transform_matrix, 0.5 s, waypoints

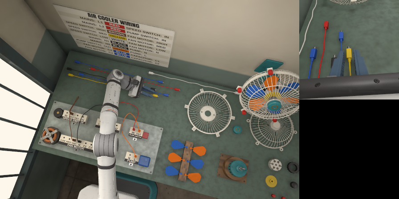R 725 -36 34, -1 -84 -54, -100 1 -1, 18. Base. Camera 359 -116 1255, 26 6 -96, 24 -97 0
matrix: -0.013 -1.000 -0.009 0.725 -0.535 0.015 -0.845 -0.036 0.845 -0.006 -0.535 0.034; gripper: 0.018
base: 0.000 0.000 0.000

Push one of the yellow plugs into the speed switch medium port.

matrix: -0.012 -1.000 -0.011 0.724 -0.535 0.015 -0.845 -0.052 0.845 -0.004 -0.535 0.015
